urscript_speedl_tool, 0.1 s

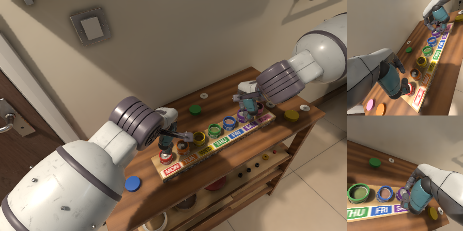R 196 549 504, 1 100 0, -3 0 100, 3, tips 24 41 134, 27 74 136, 9 55 84. L -65 509 368, 0 100 0, -15 0 -99, 7, tips 24 -38 133, 27 -78 136, 9 -54 93. Camera 609, -8 73 68, 99 11 0

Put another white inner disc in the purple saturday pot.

speedl(in_tool([0.000, 0.000, -0.016, 0.00, 0.00, 0.00]), a=5) # right
rq_move(240) # right
set_thumb([-0.001, -0.030, 0.000]) # right
set_index([-0.006, 0.031, 0.000]) # right
set_middle([0.000, -0.005, 0.029]) # right
speedl(in_tool([0.000, 0.000, 0.000, 0.00, 0.00, 0.00]), a=5) # left
rq_move(239) # left
set_thumb([0.000, 0.000, 0.000]) # left
set_index([0.000, 0.000, 0.000]) # left
set_middle([0.000, 0.000, 0.000]) # left
